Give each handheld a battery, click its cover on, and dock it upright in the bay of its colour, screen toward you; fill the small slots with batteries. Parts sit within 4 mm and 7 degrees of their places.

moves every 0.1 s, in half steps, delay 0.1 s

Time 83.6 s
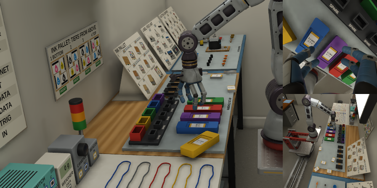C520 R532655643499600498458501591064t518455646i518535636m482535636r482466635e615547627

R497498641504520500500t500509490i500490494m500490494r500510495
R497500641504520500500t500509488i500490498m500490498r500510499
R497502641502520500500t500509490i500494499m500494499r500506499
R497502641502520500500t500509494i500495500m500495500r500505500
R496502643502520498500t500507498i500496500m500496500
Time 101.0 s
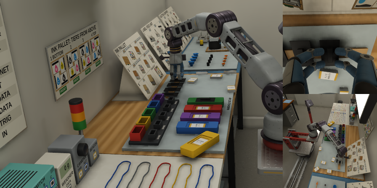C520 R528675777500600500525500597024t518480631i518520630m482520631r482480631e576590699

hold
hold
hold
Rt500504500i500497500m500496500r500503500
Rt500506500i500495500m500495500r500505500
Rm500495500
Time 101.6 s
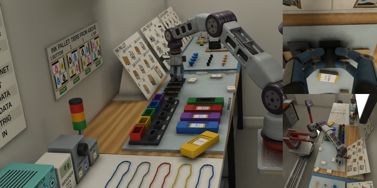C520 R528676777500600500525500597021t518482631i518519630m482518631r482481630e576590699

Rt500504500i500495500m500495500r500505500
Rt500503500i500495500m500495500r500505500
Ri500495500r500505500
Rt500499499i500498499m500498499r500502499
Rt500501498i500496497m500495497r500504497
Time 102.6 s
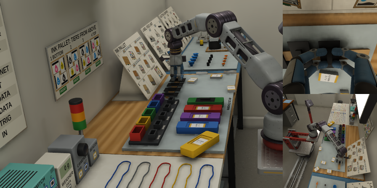C520 R528676777500600500525500597010t518486629i518512629m482512630r482487630e576590699

hold
Rt500503499
R500498500
R500486500
R502470496
R505452471
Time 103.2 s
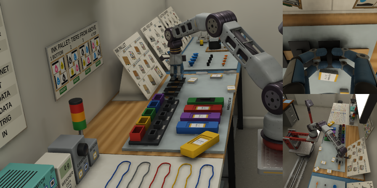C520 R528673777500600500525500597010t518486630i518512629m482512630r482487630e576589698

R509446443
R514450412
R516464398
R519472388
R519480386
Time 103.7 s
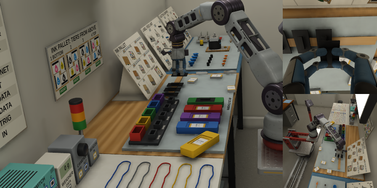C520 R531662756500600501525499597010t518486630i518512629m482512630r482487630e582571681

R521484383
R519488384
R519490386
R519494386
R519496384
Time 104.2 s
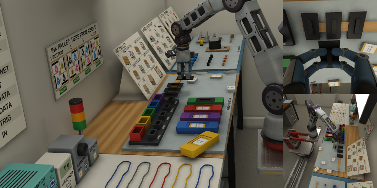C520 R536659727500600501525499597010t518486630i518512629m482512630r482487630e591557661

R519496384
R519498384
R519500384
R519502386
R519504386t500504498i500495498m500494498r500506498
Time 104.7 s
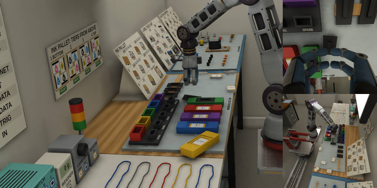C520 R540659698500600501525499597003t518489629i518507627m482507627r482492627e602550643

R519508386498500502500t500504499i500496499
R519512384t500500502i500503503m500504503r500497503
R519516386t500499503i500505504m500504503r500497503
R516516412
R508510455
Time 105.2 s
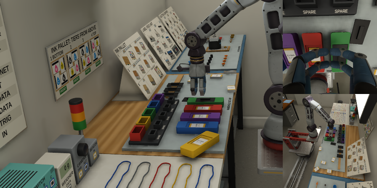C520 R545662670499600501525499597003t518490630i518509630m482509630r482491630e614547630

hold
hold
R500488500500500500500t500499500i500501500m500501500r500499500
R500476502t500496500i500504500m500505500r500495500
R498472518500502500500t500492500i500508500m500508500r500492500
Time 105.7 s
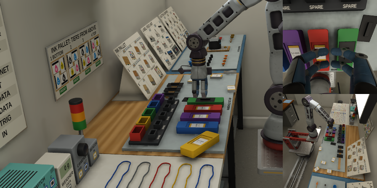C520 R545660669499600501525500597006t518489631i518511630m482511630r482489630e615547629

R494480541500504500500t500491500i500509500m500509500r500491500
R491492571500506500500
R487504592500508500500r500496500
R484516604500508498500m500502500
R484522606500508498500
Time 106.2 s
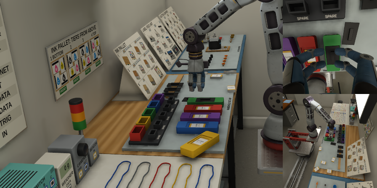C520 R543659687499600500530500595024t518480631i518520630m482519630r482480630e608548637

R486532602500508500500
R487538594500506500500
R491544569502504500500
R494542545
R498530520
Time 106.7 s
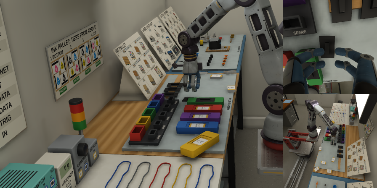C520 R540669707500600500535500594024t518480631i518520630m482520630r482480630e596553651

R499518508
R500508500
hold
hold
hold
hold
